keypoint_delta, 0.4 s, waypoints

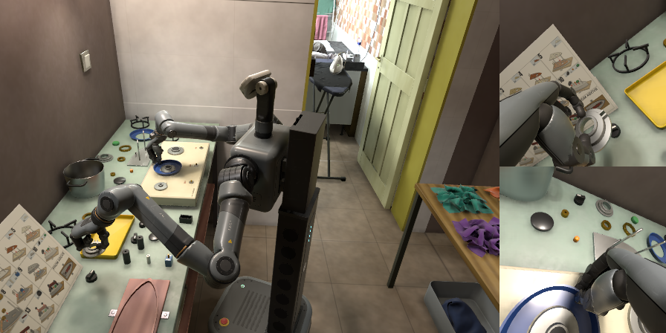R -396 869 1522, 25 95 -17, -81 30 50, 0, tips 17 42 123, 24 54 124, 6 52 124, -14 43 56. L -448 793 847, 0 100 0, 100 0 0, 15, tips 17 -24 108, 26 -66 110, 6 -45 63, -14 -43 56. Base. Camera 1762, 2 50 87, 100 -4 0

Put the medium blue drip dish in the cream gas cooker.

R499502499503498498496501502t510544469i498473485m500478485r500500500 L500500500485500500514500500t502491496i499509496m500500500r500500500
